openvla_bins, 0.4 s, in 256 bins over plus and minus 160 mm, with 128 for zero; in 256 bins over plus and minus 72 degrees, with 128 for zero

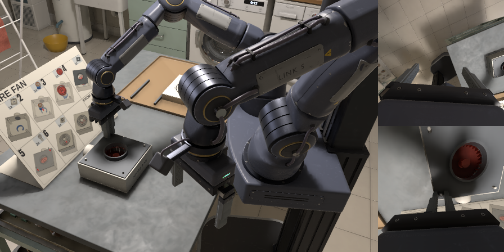R -267 21 1145, -3 79 61, -44 54 -72, 16. L 16 132 621, -4 79 61, -64 -49 59, 110. Base. Camera 805, 4 -79 -61

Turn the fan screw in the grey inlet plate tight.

128 128 128 129 102 109 36 128 128 128 128 128 128 255 128 128 128
